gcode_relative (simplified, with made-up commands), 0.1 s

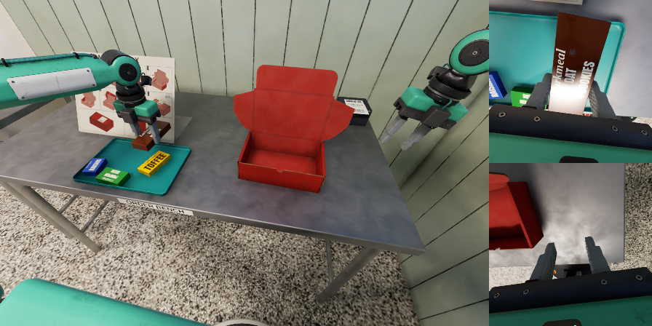R 606 -267 184, 1 21 -98, -3 -98 -21, 43. L 578 420 110, -1 1 -100, -9 -100 -1, 53. Base. Head 12 44. Camera 135 18 499, 70 15 -70, 21 -98 0

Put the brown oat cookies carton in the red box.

T2 G91 G1 X3.5 Y-27.0 Z2.0 A-0.1 B0.0 C0.3 S50.9
